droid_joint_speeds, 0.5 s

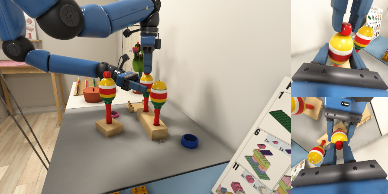R joints -31 36 73 -1 -109 55, 560 67 225, 1 0 -100, 42 91 0, 23. L joints 0 -3 84 85 -43 86, 561 65 152, 71 -68 -18, -69 -72 -1, 58. Torso joints 785. Base. Camera 347 -536 339, 31 89 -34, 95 -31 4

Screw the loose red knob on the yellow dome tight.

[0.00, 0.00, 0.00, 0.00, 0.01, 1.60, 0.79, 0.00, 0.00, 0.00, 0.00, 0.00, 0.00, 0.52, 0.000, 0.000, 0.000, 0.000]
